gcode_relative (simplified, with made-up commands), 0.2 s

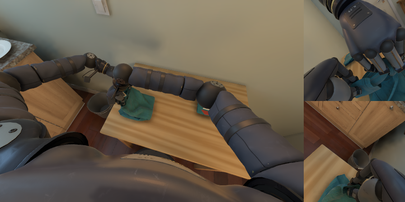R 356 231 910, -1 -24 -97, 3 97 -24, 0, tips 15 38 124, 21 51 126, 6 51 126, -13 47 121, -28 49 109. L 466 231 910, 0 -40 -92, 0 92 -40, 0, tips 16 -38 125, 22 -53 126, 4 -53 127, -12 -47 122, -28 -49 110. Camera 114 15 1431, 48 11 -87, 22 -98 0

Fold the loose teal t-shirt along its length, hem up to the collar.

T1 G91 G1 X-0.3 Y6.9 Z-3.1 A0.4 B0.1 C0.0 S0.0
T2 G91 G1 X-0.8 Y6.5 Z-2.2 A-1.4 B-0.4 C0.0 S0.0
